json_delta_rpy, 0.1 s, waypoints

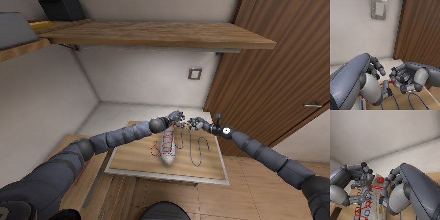R 562 -96 1014, -8 93 -36, 98 2 -18, 0, tips 18 36 107, 20 52 108, 7 44 67, -10 42 59, -22 40 54. L 565 -77 1039, 11 -71 -70, -98 3 -19, 4, tips 18 -33 107, 18 -61 108, 7 -43 74, -10 -40 66, -21 -39 60. Base. Camera 132 6 1559, 71 6 -70, 8 -100 0

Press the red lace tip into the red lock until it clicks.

{"right": {"position": {"x": 0.1, "y": -0.3, "z": 0.8}, "thumb": {"thumb_x": 0.2, "thumb_y": 3.5, "thumb_z": -2.2}, "index": {"index_x": 0.0, "index_y": -3.1, "index_z": -1.9}, "middle": {"middle_x": -0.1, "middle_y": 0.2, "middle_z": -0.2}, "ring": {"ring_x": 0.5, "ring_y": 0.0, "ring_z": -1.5}, "little": {"little_x": 0.4, "little_y": -0.1, "little_z": 0.1}}, "left": {"position": {"x": 0.0, "y": 1.4, "z": -0.2}, "rotation": {"roll": 0.3, "pitch": -0.2, "yaw": 0.0}, "thumb": {"thumb_x": -0.1, "thumb_y": 0.8, "thumb_z": 0.0}, "index": {"index_x": -0.1, "index_y": 0.2, "index_z": -0.1}, "middle": {"middle_x": -0.1, "middle_y": -0.2, "middle_z": -0.6}, "ring": {"ring_x": 0.0, "ring_y": -0.1, "ring_z": 0.0}, "little": {"little_x": 0.2, "little_y": 0.1, "little_z": 0.1}}, "base": {"forward": 0.0, "left": 0.0, "turn_left": -0.1}}
